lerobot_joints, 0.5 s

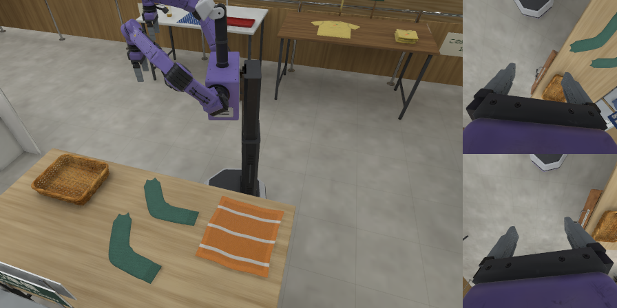R joints 156 31 58 78 18 -143 96, 437 -193 1361, 0 0 -100, 0 100 0, 94. L joints 152 33 62 89 6 -129 95, 431 153 1307, 0 0 -100, 0 100 0, 94. Torso joints 782. Base. Camera -46 1430 2010, 3 -72 -70, -100 -3 -1
{"right_j1.pos": 156.4, "right_j2.pos": 30.9, "right_j3.pos": 57.9, "right_j4.pos": 77.5, "right_j5.pos": 17.6, "right_j6.pos": -143.4, "right_j7.pos": 96.3, "right_grip.pos": 100, "left_j1.pos": 152.4, "left_j2.pos": 32.7, "left_j3.pos": 62.0, "left_j4.pos": 88.6, "left_j5.pos": 5.9, "left_j6.pos": -129.2, "left_j7.pos": 94.9, "left_grip.pos": 100, "t1.pos": 782.2, "forward.pos": 0.0, "left.pos": 0.0, "turn_left.pos": 0.0}

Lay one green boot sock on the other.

{"right_j1.pos": 156.8, "right_j2.pos": 31.1, "right_j3.pos": 57.9, "right_j4.pos": 78.0, "right_j5.pos": 17.6, "right_j6.pos": -143.4, "right_j7.pos": 96.4, "right_grip.pos": 100, "left_j1.pos": 152.7, "left_j2.pos": 32.9, "left_j3.pos": 62.0, "left_j4.pos": 88.9, "left_j5.pos": 6.0, "left_j6.pos": -129.2, "left_j7.pos": 95.1, "left_grip.pos": 100, "t1.pos": 782.2, "forward.pos": 103.3, "left.pos": 8.2, "turn_left.pos": 9.3}
